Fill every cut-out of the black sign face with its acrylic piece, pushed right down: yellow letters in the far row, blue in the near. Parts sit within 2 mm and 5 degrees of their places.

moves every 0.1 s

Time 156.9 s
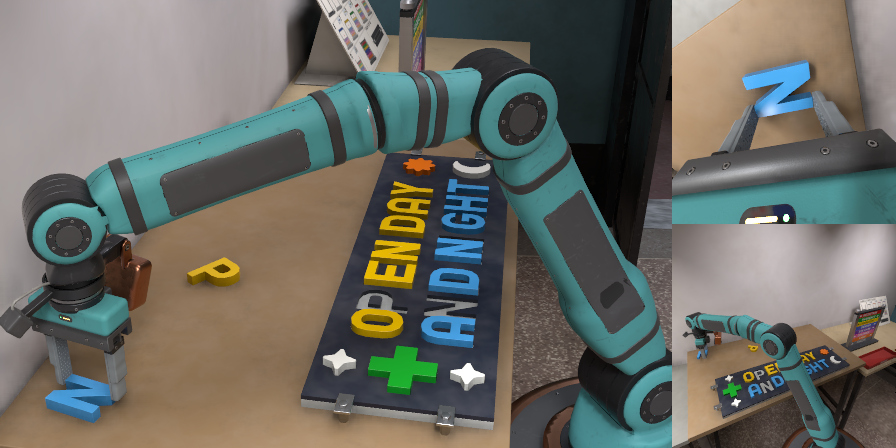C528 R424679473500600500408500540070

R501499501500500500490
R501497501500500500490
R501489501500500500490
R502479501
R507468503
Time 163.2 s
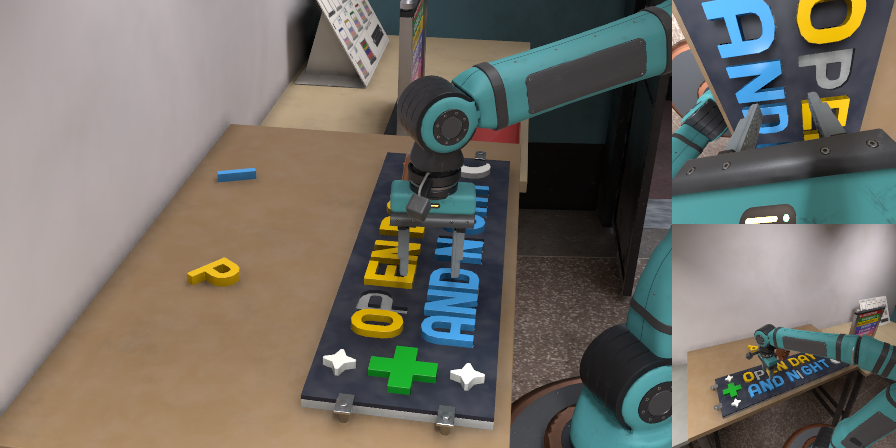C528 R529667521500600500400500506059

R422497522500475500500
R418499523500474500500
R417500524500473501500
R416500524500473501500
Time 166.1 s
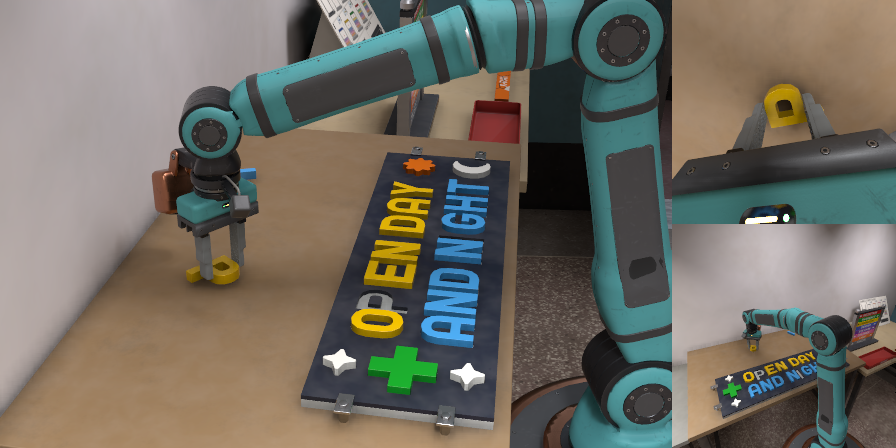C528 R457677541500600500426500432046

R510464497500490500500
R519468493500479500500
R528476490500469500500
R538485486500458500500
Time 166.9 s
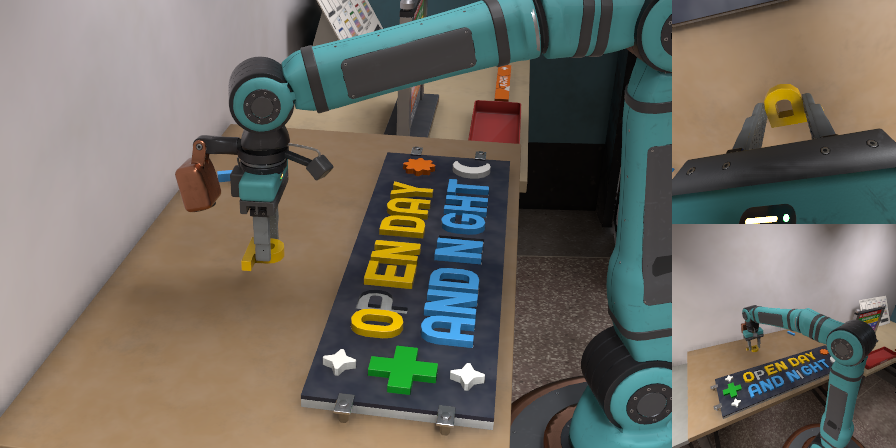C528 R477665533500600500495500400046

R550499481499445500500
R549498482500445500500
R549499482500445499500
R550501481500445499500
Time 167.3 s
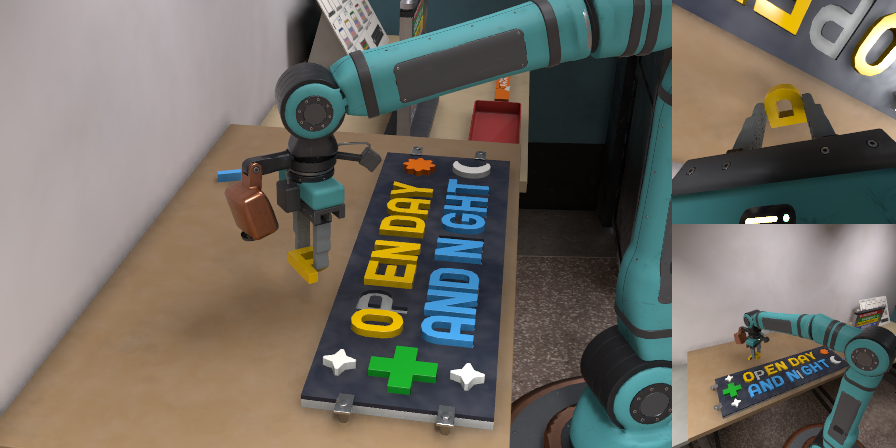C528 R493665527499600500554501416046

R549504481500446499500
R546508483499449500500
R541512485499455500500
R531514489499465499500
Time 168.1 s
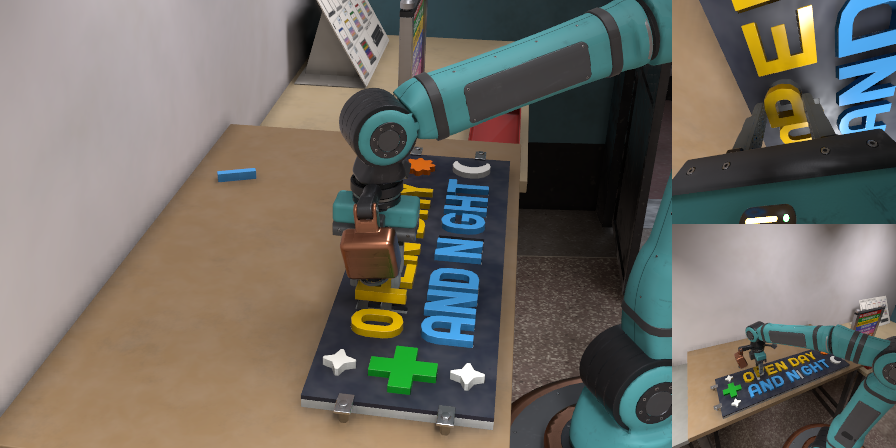C528 R513671519500600500598500481046

hold
hold
hold
R501504500500499500500
R500509500500498500500
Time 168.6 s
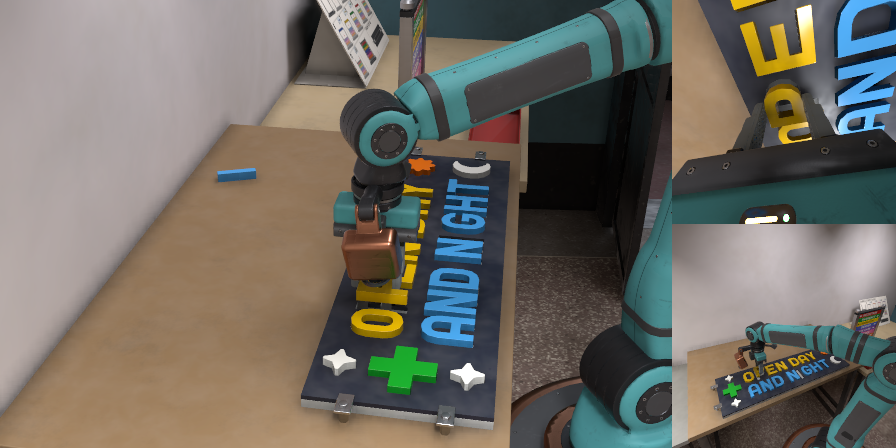C528 R513672519500600500598500481046

R500511500
R500509500
R502504500
R503501500
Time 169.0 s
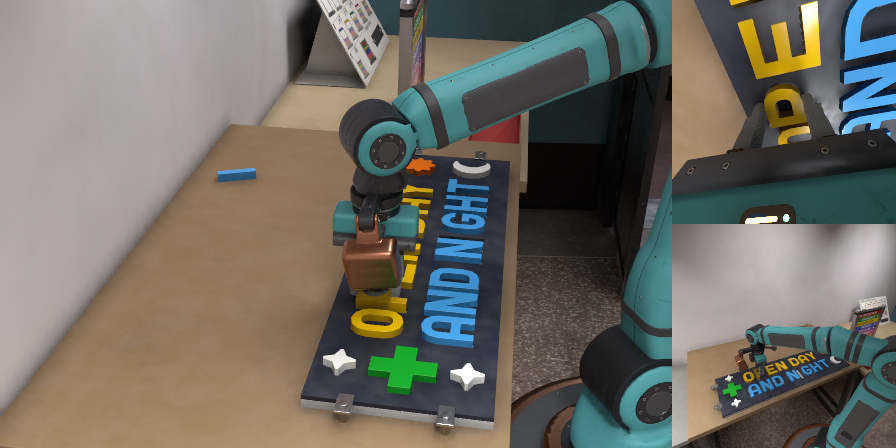C528 R513675519500600500598500483046

R503500501
R501500502
R500500502
R499501501
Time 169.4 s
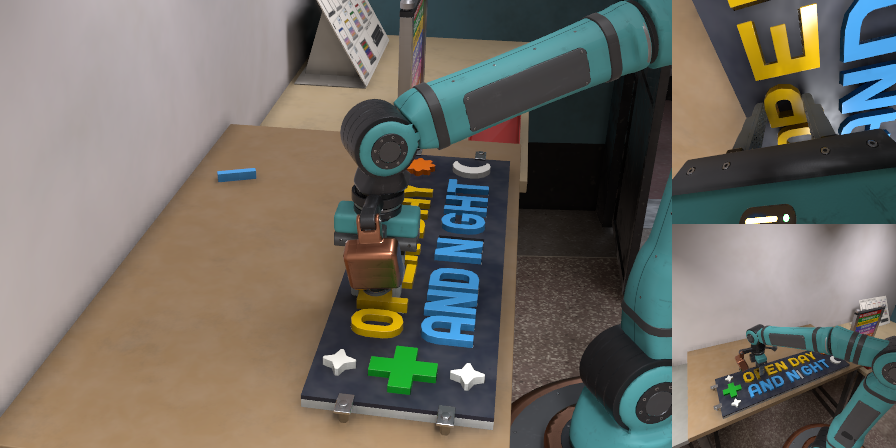C528 R513675519500600500598500483046

R500503500
R501504499
R502504499
hold
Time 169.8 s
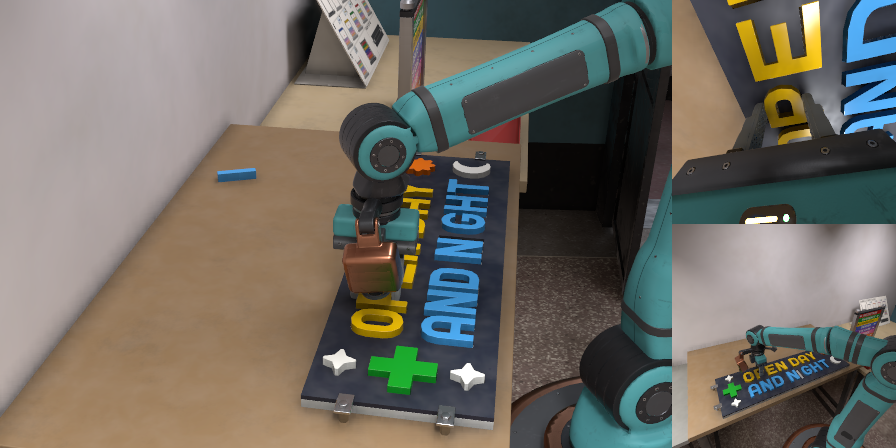C528 R513676519500600500599500483046

hold
R501501500500500500510
R501501500500500500509
hold
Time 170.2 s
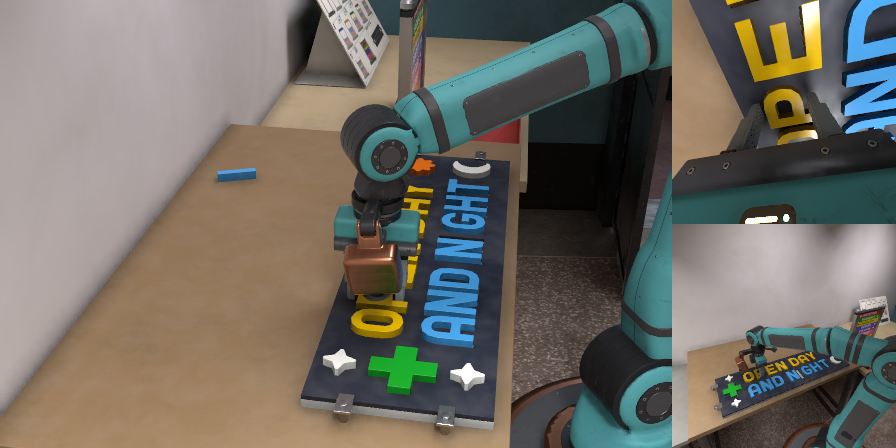C528 R513677519500600500599500483055

hold
R501498500
R501491500
R500484501
R498477506499499500500
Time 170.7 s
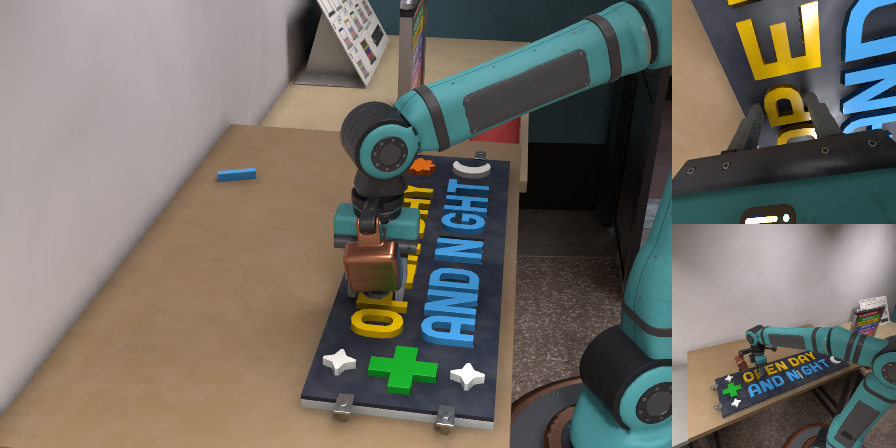C528 R513675519500600500599500483055

R494474514499499500529
R486477528500497500500
R478483542500496500500
R470490556500494500500
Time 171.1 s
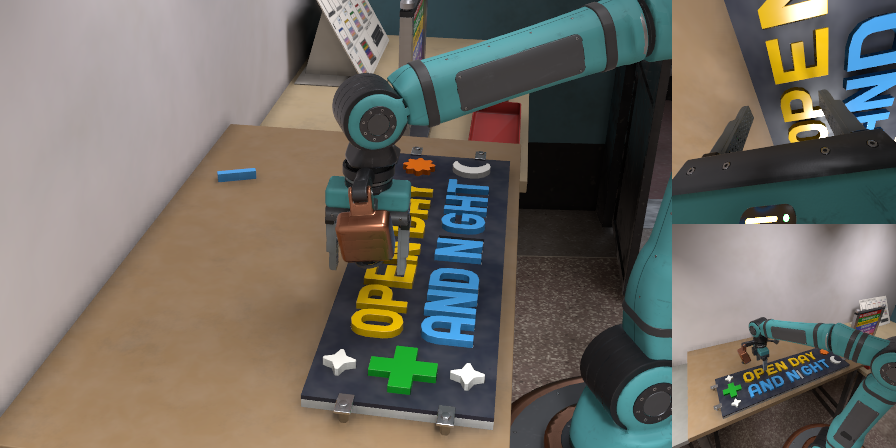C528 R509668526500600500599500486084

R465495566500493500500
R462497572501493500500
R461499575501493500500
R461499575501493500500
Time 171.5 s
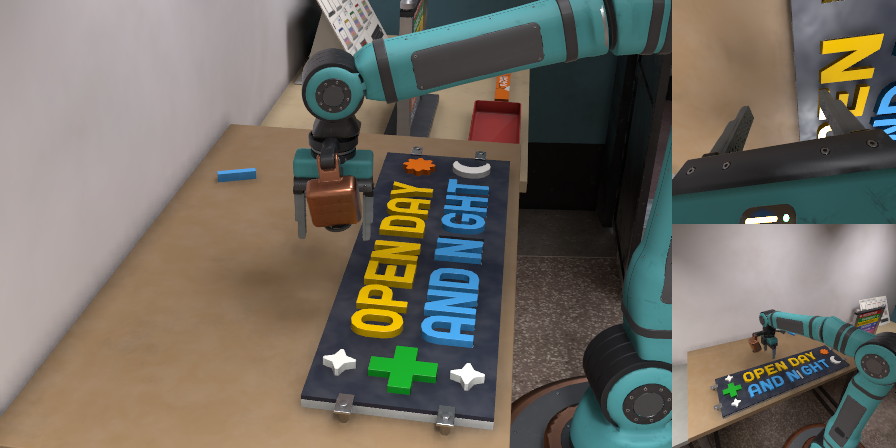C528 R497666548501600499600499493084

R461499575501492500500
R460500575501492501500
R460500575501492501500
R460499576501493501500
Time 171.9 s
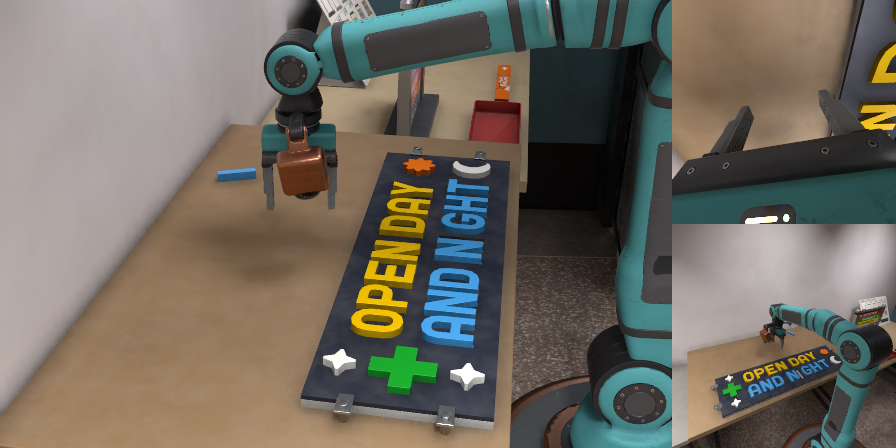C528 R484666572500600499600500502084

R461499575502493500500
R461499575502493500500
R460500575501492500500
R460503575501492501500
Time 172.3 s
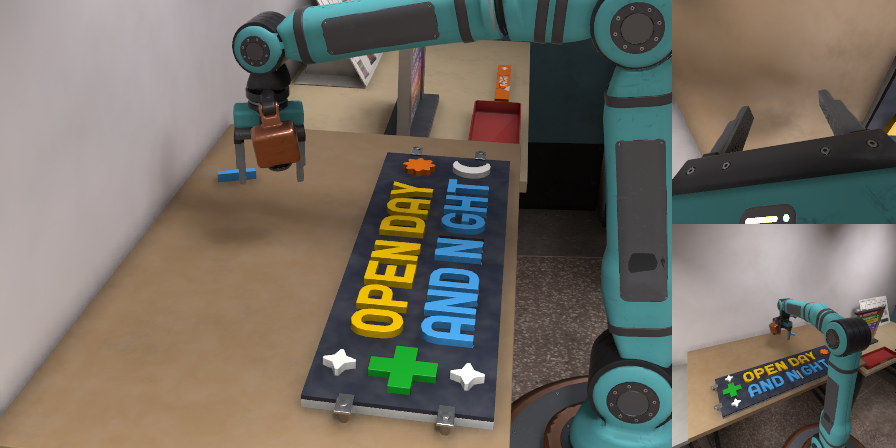C528 R471666597501600499599499510084

R461507574501492501500
R464513568501493501500
R468517561501494500500
R475518546501495500500
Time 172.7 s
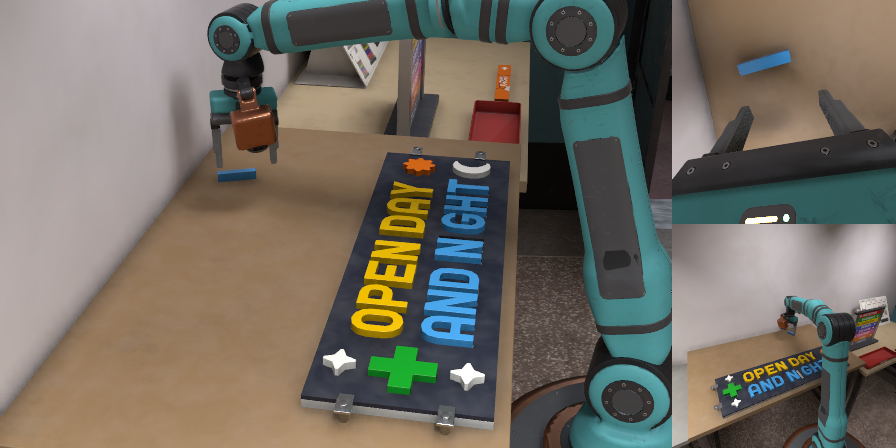C528 R458670620500600499598500519084

R483515532
R491509517
hold
hold
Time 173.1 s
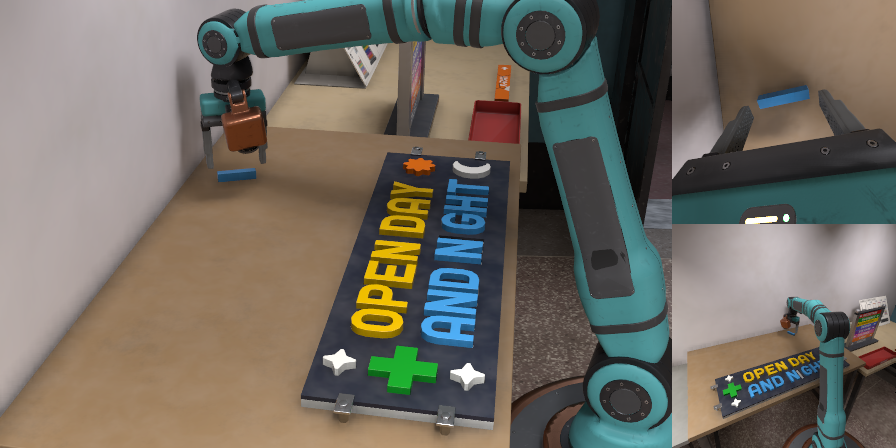C528 R454674628500600499598500521084

hold
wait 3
R500499498
hold
hold
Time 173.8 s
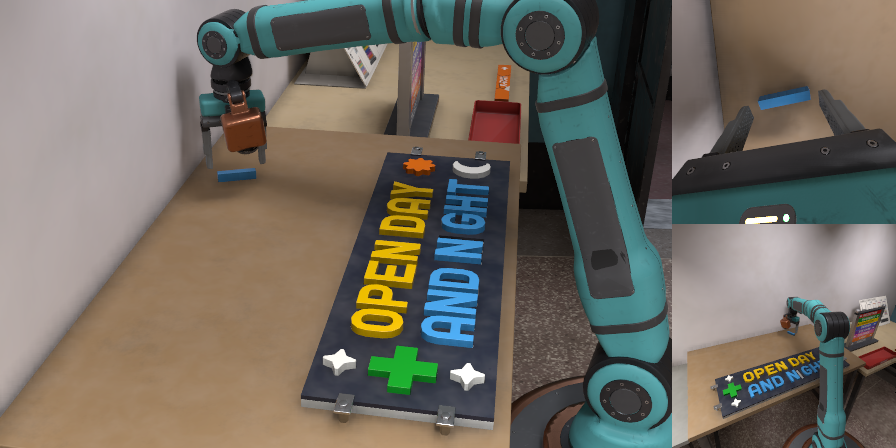C528 R454674628500600500598500521084

R501498498
hold
hold
R501503499
R501508499
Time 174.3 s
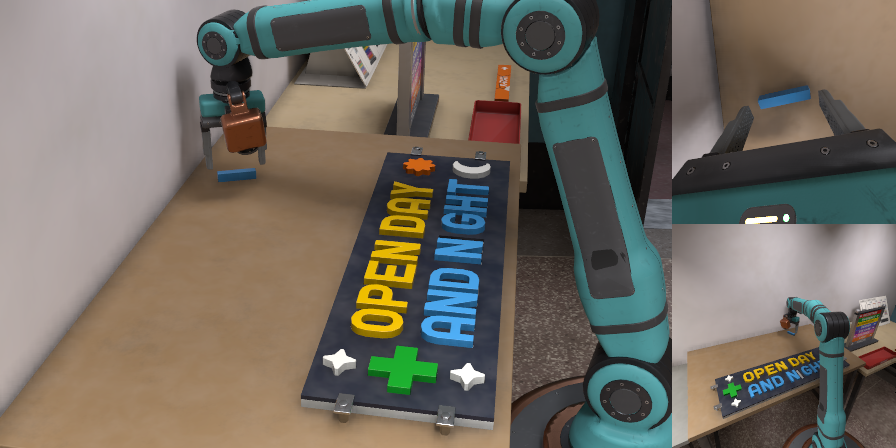C528 R454675628500600500598500521084

R501512499
R501512499
R501509499
R501505499500500500460
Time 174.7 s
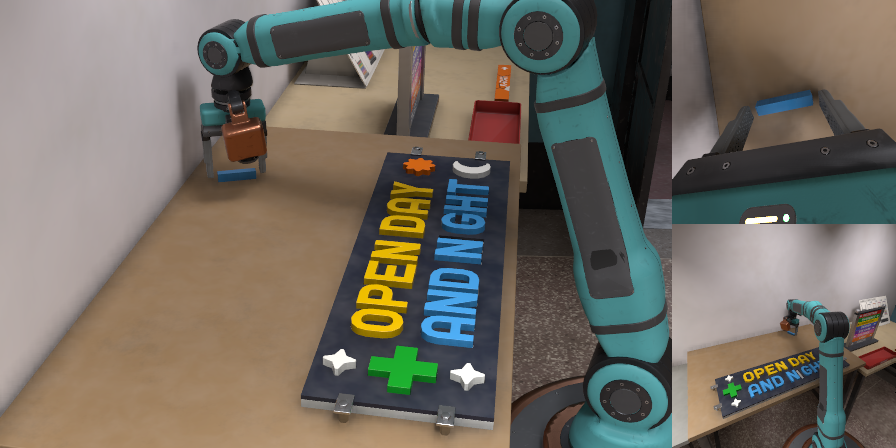C528 R454679628500600500598500521082

R501501499500500500460
R501499499500500500460
R501499499500500500490
R500498499500500500490
R500490499500500500490
R501479499
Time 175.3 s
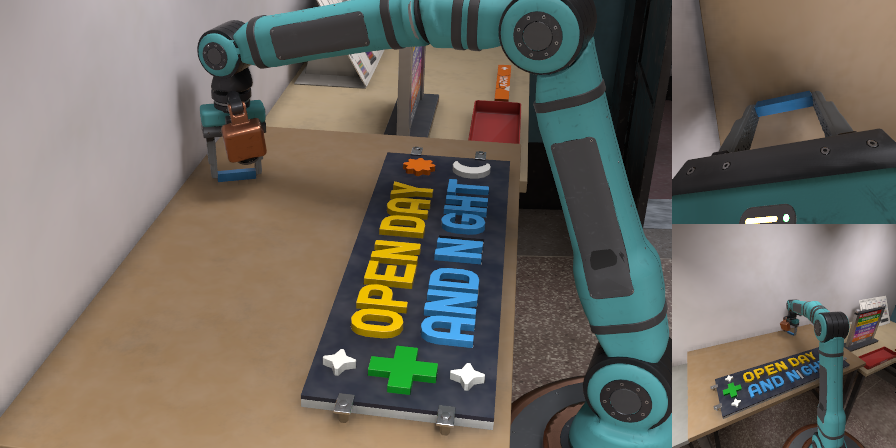C528 R454679628500600500598500521069

R507469495
R515464490500501500500
R528467480501503501500
R542475470500505500500
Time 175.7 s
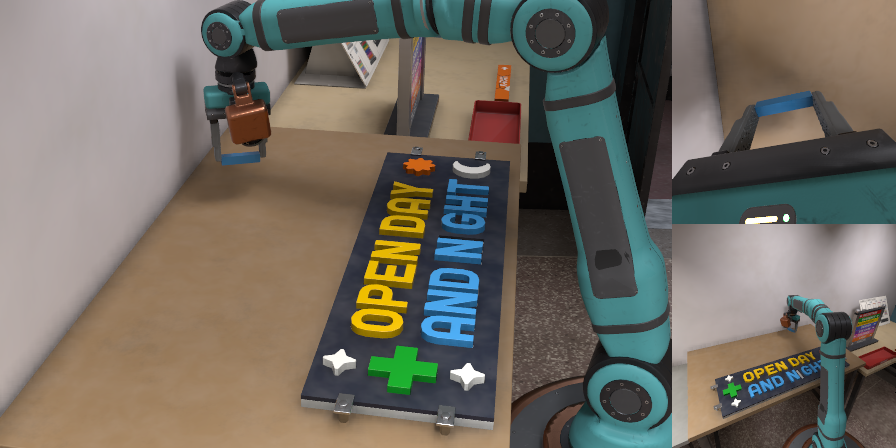C528 R457669625500600500598500520069

R556485461500507500500
R565492454500508500500
R570496451500509500500
R572498449500509500500
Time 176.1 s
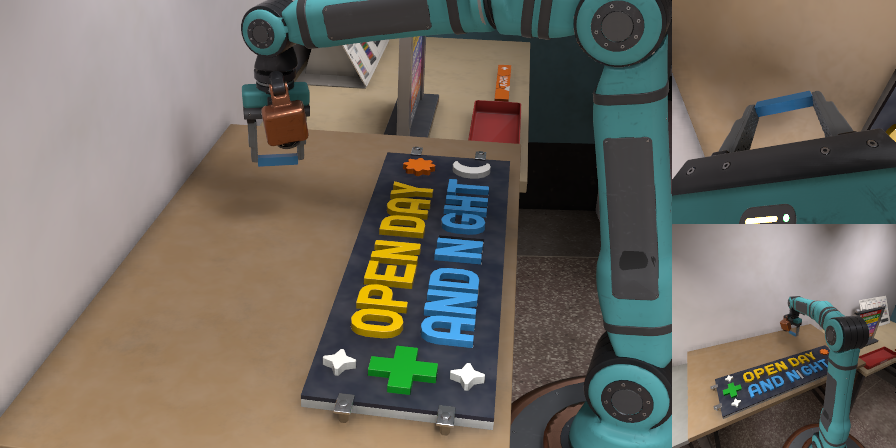C528 R477665612500600500599500512069

R573499449500509499500
R573499449499508499500
R573499449499508499500
R573498449499509500500
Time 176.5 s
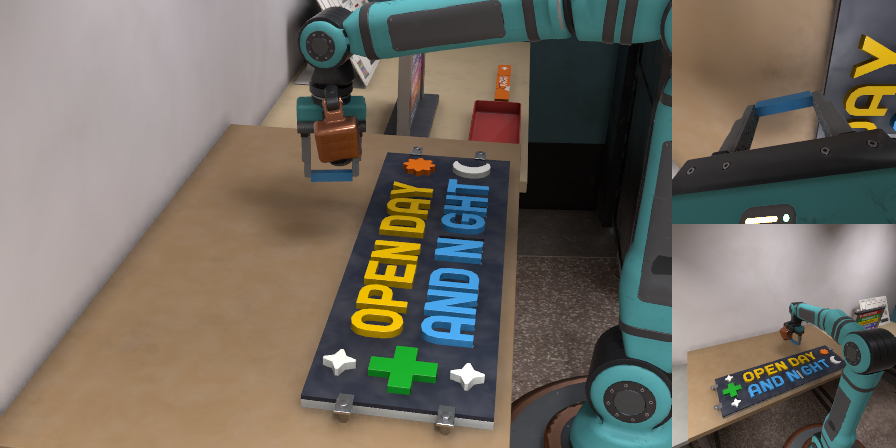C528 R497665597500600500600500503069

R573499449500509500500
R573499449500509500500
R573501450499509500500
R572504451499509499500
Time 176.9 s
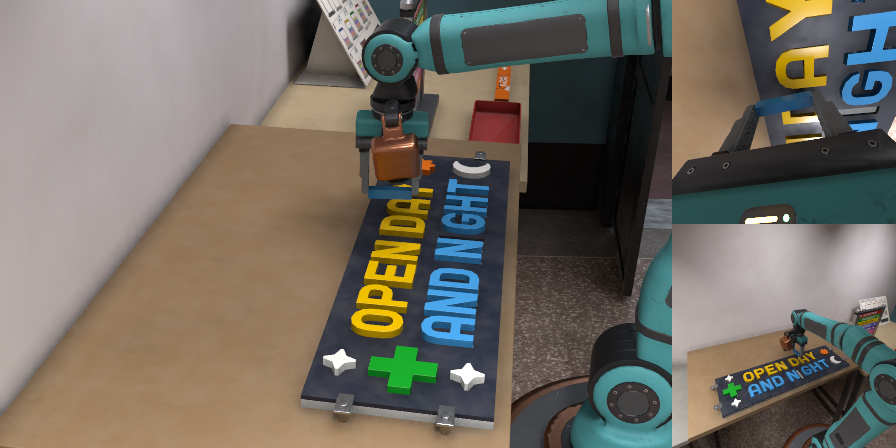C528 R524665579499600501600501492069

R567509454499508499500
R559513459499507499500
R545514468499505500500
R532511478499504500500
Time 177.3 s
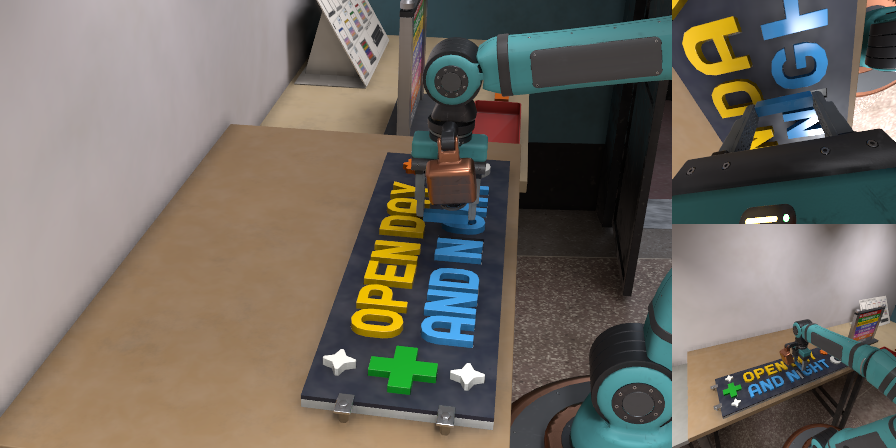C528 R544669565500600500599500483069

R518507488
hold
hold
hold
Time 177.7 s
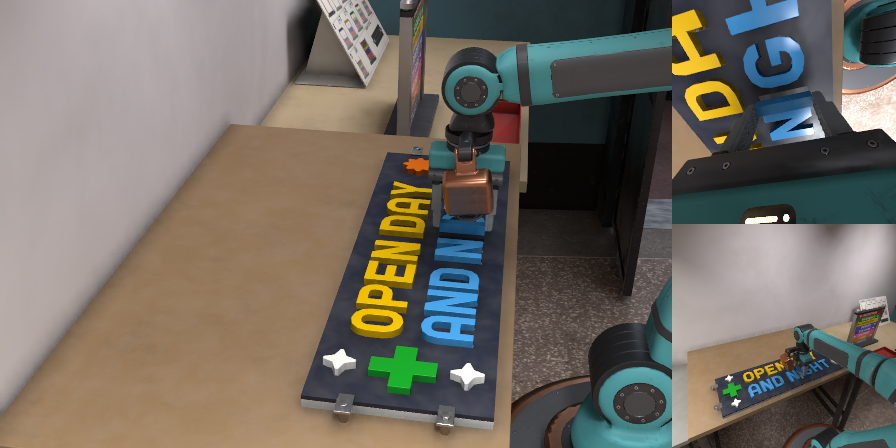C528 R548671562500600500598500481069

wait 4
R500500501
hold
hold
hold
R500504499
R500509498
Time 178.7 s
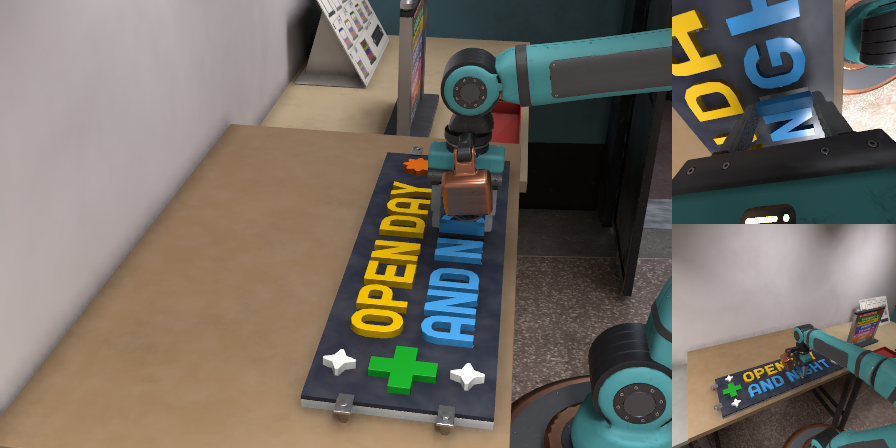C528 R548672562500600500598500481069

R500511498
R500509499
R501504499
R502502500
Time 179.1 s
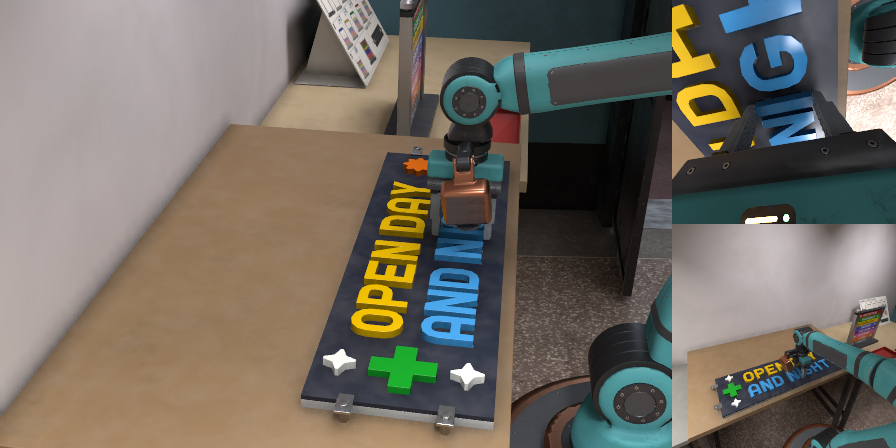C528 R548675562500600500598500481069

hold
R502501502
R500500502
R499500502
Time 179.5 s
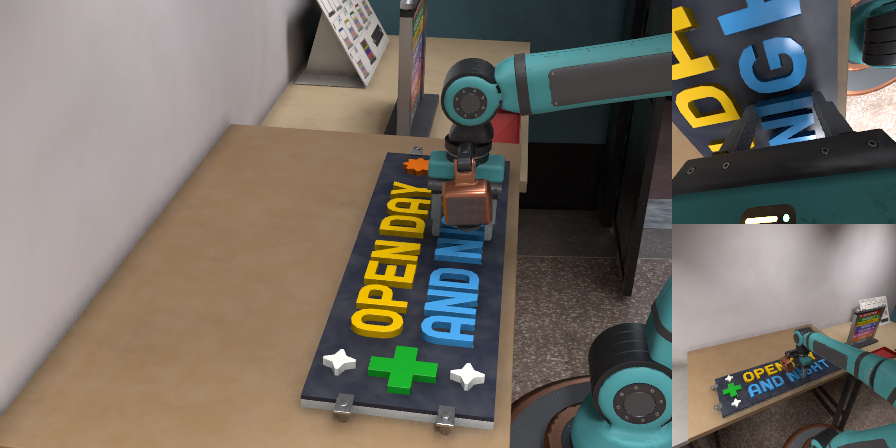C528 R548675562500600500598500481069

R499502500
R500505499
hold
hold
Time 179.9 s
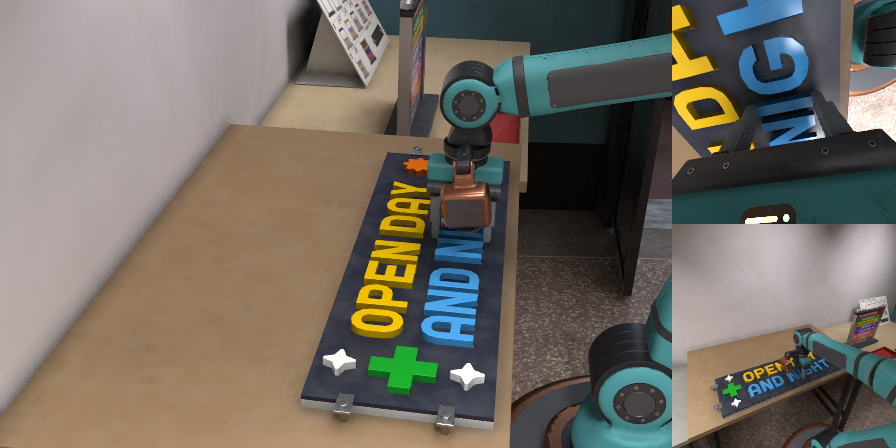C528 R548676562500600500598500481069

hold
R501502500500500500510
R501502500500500500509
hold
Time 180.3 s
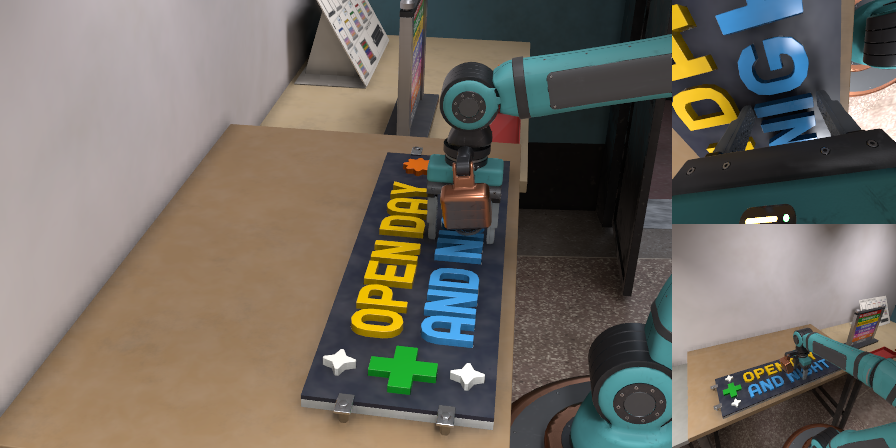C528 R548677562500600500598500482078

hold
R500495499
R500490499
R500479500
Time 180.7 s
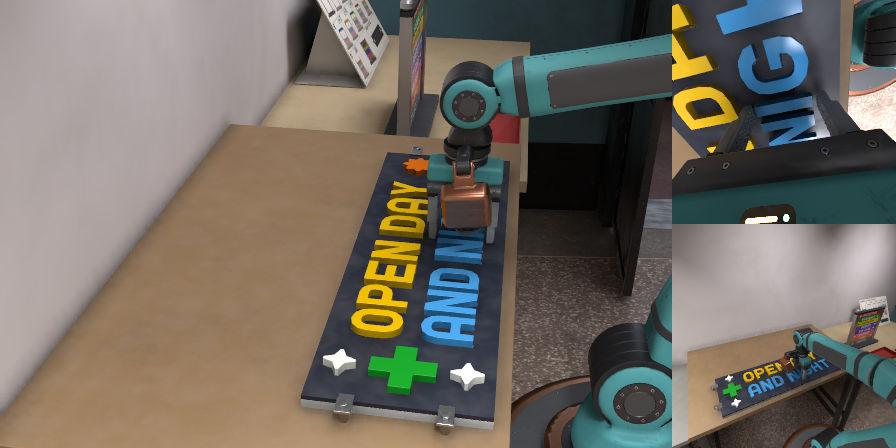C528 R548676562500600500598500482078

R501467500
R501454500500500500532
R501444500
R500441500
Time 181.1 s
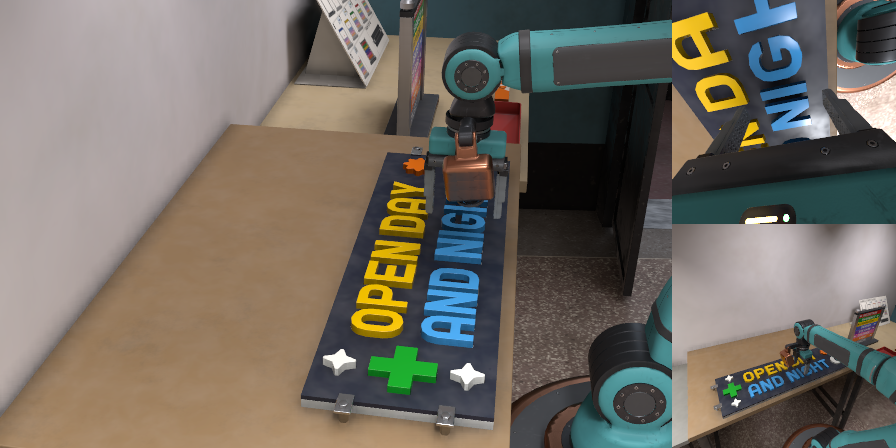C528 R548663562500600500598500482103

R500443500
R500452500
R501464500
R501478500
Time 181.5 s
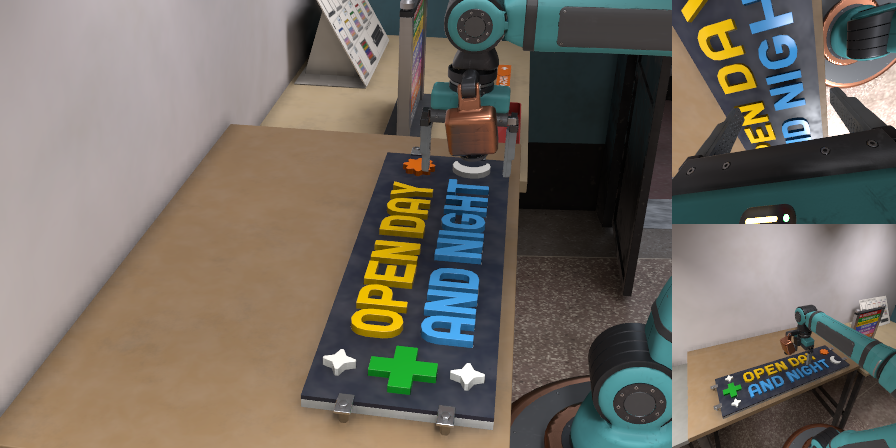C528 R548647562500600500598500482110

R501489500
R500495500
R500498500
hold
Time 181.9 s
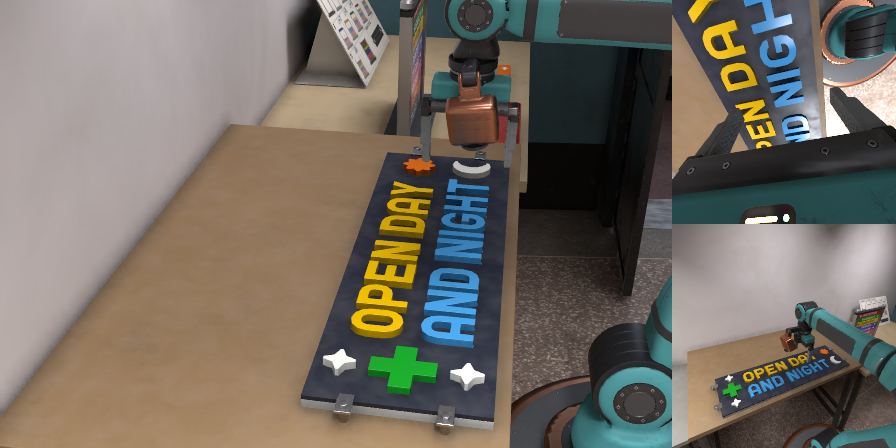C528 R548644562500600500598500482110

hold
hold
hold
hold
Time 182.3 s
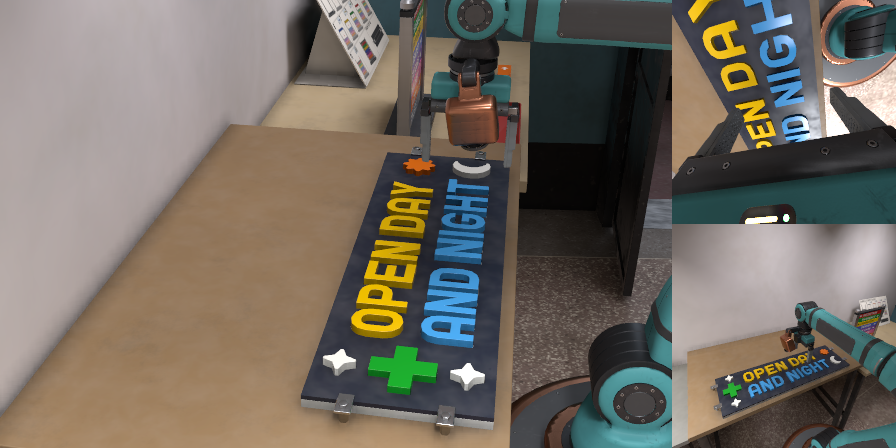C528 R548644562500600500598500482110

hold
hold
hold
hold
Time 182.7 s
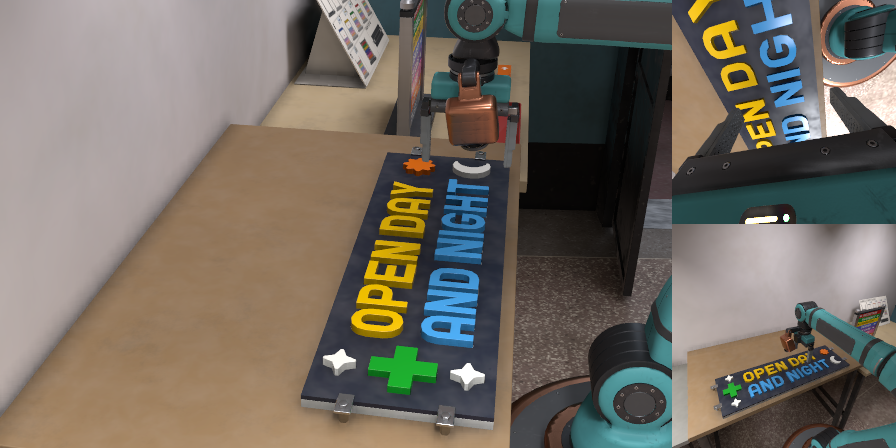C528 R548644562500600500598500482110

done
